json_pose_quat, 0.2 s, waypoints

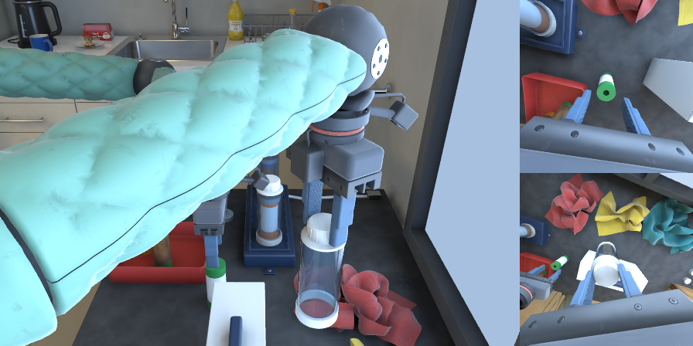R 863 -250 1104, -1 0 -100, 44 -90 -1, 41. L 721 -48 914, 0 0 -100, -9 -100 0, 55. Camera 743 -679 1416, 8 87 -48, 100 -9 0
{"right": {"position": [0.863, -0.250, 1.104], "rotation": [0.002, -0.975, -0.224, 0.002], "gripper": 0.041}, "left": {"position": [0.721, -0.048, 0.914], "rotation": [0.000, -0.999, 0.047, 0.000], "gripper": 0.055}}

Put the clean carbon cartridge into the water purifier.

{"right": {"gripper": 0.031}, "left": {"position": [0.722, -0.048, 0.896], "rotation": [0.001, -0.999, 0.046, 0.001]}}
